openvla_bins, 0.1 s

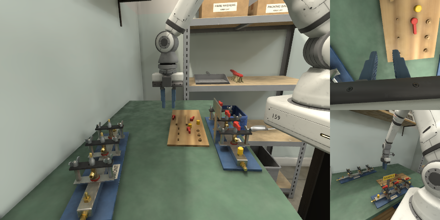R 14 -20 667, 3 95 31, 99 1 -13, 26. Base. Camera 320, -3 -95 -31

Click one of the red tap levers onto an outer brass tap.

141 130 133 126 123 126 60 128 128 128
